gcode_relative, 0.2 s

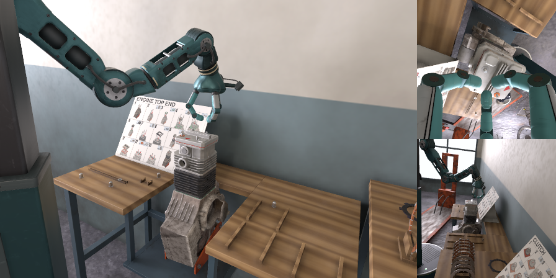R 178 -511 269, -5 6 -100, -58 81 8, 19, tips 0 -17 136, 15 9 137, -15 9 137. Base. Camera -592 -230 485, 89 -33 -32, -34 -94 4

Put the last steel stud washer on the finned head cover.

G91 G1 X1.2 Y0.3 Z0.4 A0.1 B0.2 C0.5 S20.5
M100 (thumb) 0.0 -2.5 0.1
M100 (index) 1.5 0.9 0.0
M100 (middle) -1.4 1.1 0.0
